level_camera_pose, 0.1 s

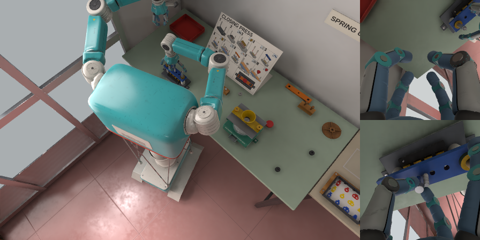R -108 1148 837, 1 100 1, -40 2 -92, 8, tips 0 -11 123, 79 0 120, 0 11 123, -77 0 121. L -158 954 1002, 0 100 0, 69 0 -72, 32, tips 0 23 123, 23 0 123, 0 -22 123, -23 0 123. Base. Camera 1258, -5 92 39, 100 6 0
R473787459501600501460502408008t500500500i500500500m500500500r500500500 L460739500500600500569500428032t500500500i500500500m500500500r500500500 B500500500

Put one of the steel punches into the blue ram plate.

R473788459501600501460502408000t500506497m500491495 L461739500500600500569500428031t500500501
